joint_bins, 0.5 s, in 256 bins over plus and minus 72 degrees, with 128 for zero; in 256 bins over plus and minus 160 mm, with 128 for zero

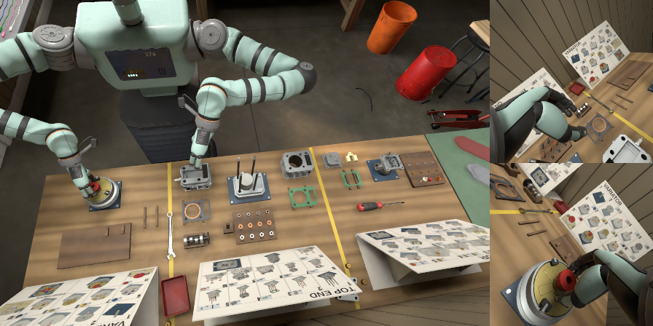R joints 92 78 -121 137 34 -61 121, 384 -241 99, 0 -1 -100, 99 14 0, 36, tips 13 14 105, 18 64 105, 3 63 105. L joints 65 72 -44 137 92 -88 102, 406 134 279, -5 -26 -97, -98 17 0, 30, tips 13 -18 105, 18 -61 105, 4 -60 105. Torso joints 277. Base. Camera 775 202 965, -43 10 -89, 14 99 5

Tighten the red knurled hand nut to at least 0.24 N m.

162 115 85 95 92 248 27 133 128 128 128 128 129 128 128 129 128 128 128 128 128 128 128 128 94 128 128 128 128 128 128 128 128 128 129 128 128 128
